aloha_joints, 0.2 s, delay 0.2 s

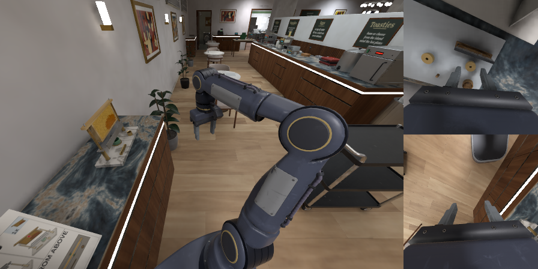R joints 14 7 22 83 -23 93 7, 412 -288 317, 0 0 -100, 0 100 0, 66. L joints 23 40 -57 77 29 61 -4, 320 637 53, 0 0 -100, -96 29 0, 46. Torso joints 583. Base. Camera 45 -44 686, 65 -40 -65, -53 -85 0
[0.403, 0.697, -0.998, 1.338, 0.506, 1.069, -0.075, 0.42, 0.247, 0.127, 0.380, 1.446, -0.393, 1.624, 0.123, 0.60, 0.583, 0.000, 0.000, 0.000]

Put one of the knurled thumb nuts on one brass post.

[0.409, 0.705, -0.992, 1.339, 0.511, 1.060, -0.078, 0.42, 0.247, 0.127, 0.380, 1.446, -0.394, 1.624, 0.123, 0.60, 0.583, 0.000, 0.000, 0.000]
